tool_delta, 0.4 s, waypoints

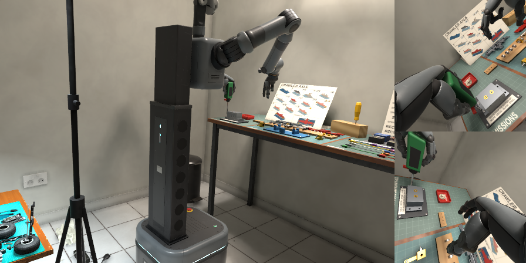R 449 143 1861, 0 100 0, 9 0 100, 75, tips 17 1 124, 28 92 124, 6 92 125, -13 40 66. L 222 146 1999, 7 100 0, -86 6 -51, 35, tips 18 -18 123, 26 -70 125, 6 -69 125, -16 -87 121. Base. Camera 1135, 1 21 98, 100 -5 0

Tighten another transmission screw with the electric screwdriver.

R500500500500500500501t500500500i500500500m500501500r500500500 L502501502500500499485t504463488i498524492m500515495r500500500 B500500500
